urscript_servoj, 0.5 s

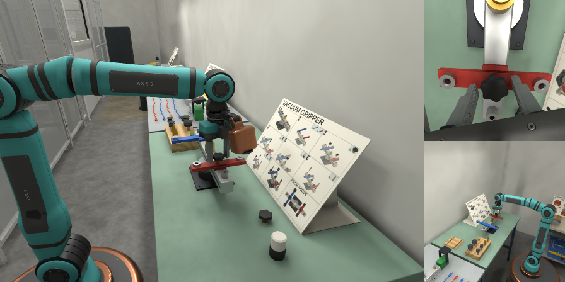R joints 30 -5 101 0 84 67, 534 -277 147, 0 0 -100, 99 -13 0, 51. Camera 89 -813 513, 56 72 -41, 78 -62 -2
servoj([0.5310, -0.0820, 1.7603, 0.0033, 1.4632, 1.1732])
rq_move(138)

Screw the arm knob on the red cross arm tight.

servoj([0.5303, -0.0816, 1.7598, 0.0021, 1.4639, 1.1775])
rq_move(255)
